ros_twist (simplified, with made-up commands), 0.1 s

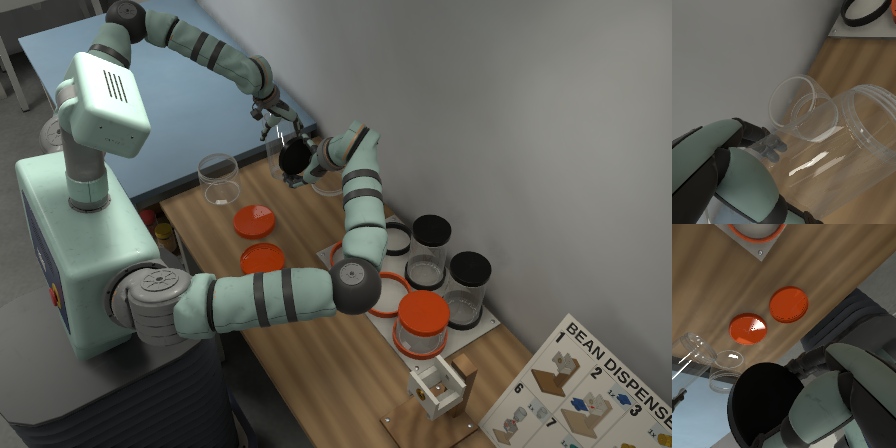R 478 5 292, -2 98 -20, -54 -18 -82, 79, tips 12 -7 104, 18 86 105, 3 84 106. L 552 229 154, -23 13 -97, -94 24 25, 71, tips 12 3 104, 18 -82 105, 3 -80 105. Base. Camera 7 -872 1173, 37 57 -74, 84 -54 0

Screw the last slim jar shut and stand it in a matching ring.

right_twist: {linear: {x: 0.052, y: -0.024, z: 0.026}, angular: {x: -0.26, y: -1.24, z: 0.40}}
right_gripper: {position: 0.064}
right_thumb: {thumb_x: 0.000, thumb_y: 0.000, thumb_z: 0.000}
right_index: {index_x: 0.000, index_y: 0.000, index_z: 0.000}
right_middle: {middle_x: 0.000, middle_y: 0.000, middle_z: 0.000}
left_twist: {linear: {x: -0.090, y: -0.147, z: 0.062}, angular: {x: -0.89, y: 0.25, z: 0.39}}
left_gripper: {position: 0.056}
left_thumb: {thumb_x: 0.000, thumb_y: 0.000, thumb_z: 0.000}
left_index: {index_x: 0.000, index_y: 0.000, index_z: 0.000}
left_middle: {middle_x: 0.000, middle_y: 0.000, middle_z: 0.000}
cmd_vel: {linear: {x: 0.000, y: 0.000}, angular: {z: 0.00}}
